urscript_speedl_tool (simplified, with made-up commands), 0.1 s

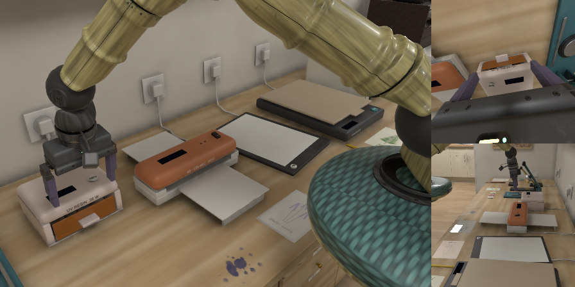R -267 444 599, -13 98 12, -71 -1 -70, 110. Camera 581, -1 50 87, 100 1 0

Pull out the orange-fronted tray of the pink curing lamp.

speedl(in_tool([-0.005, 0.009, -0.003, 0.00, 0.00, 0.00]), a=5)
rq_move(0)
